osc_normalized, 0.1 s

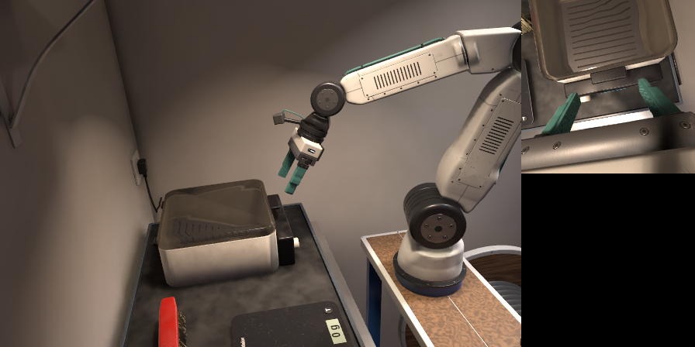R 586 -99 1137, 50 0 -87, 0 -100 0, 88. Camera 721 843 1591, -7 -91 -41, -99 12 -9

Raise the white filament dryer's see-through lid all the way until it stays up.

[0.040, -0.003, -0.051, 0.000, 0.000, 0.000, -0.60]
